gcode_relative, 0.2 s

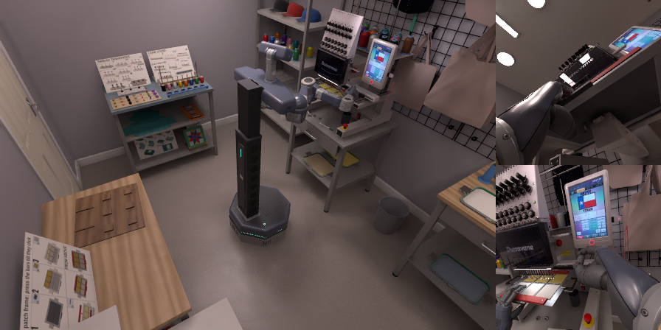R 527 -165 370, 36 79 -50, 89 -12 45, 0, tips 33 78 94, 29 110 121, 5 40 64, -10 37 59, -22 38 54. L 611 146 230, 98 0 18, 18 -2 -98, 36, tips 15 -21 124, 21 -72 126, 4 -72 125, -13 -73 122, -27 -75 109. Base. Camera -875 -1300 1203, 38 66 -65, 86 -50 0

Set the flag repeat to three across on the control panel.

T2 G91 G1 X-8.7 Y0.5 Z1.0 A0.0 B0.0 C0.0 S36.1
